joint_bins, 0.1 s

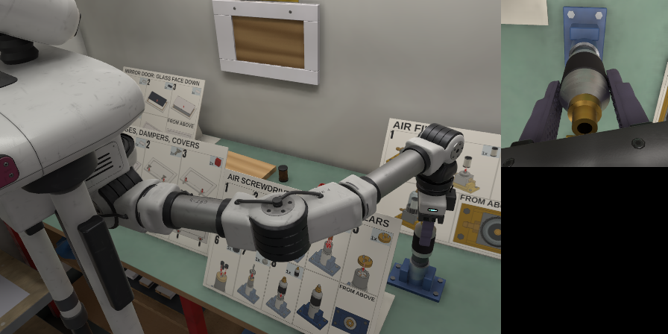R joints 81 94 -88 66 -87 93 -127, 672 -473 983, 0 0 -100, 92 39 0, 44. Torso joints 676. Base. Camera -69 -676 1638, 61 58 -55, 65 -76 -9

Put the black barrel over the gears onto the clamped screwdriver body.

128 127 128 128 128 127 128 78 128 128 128 128
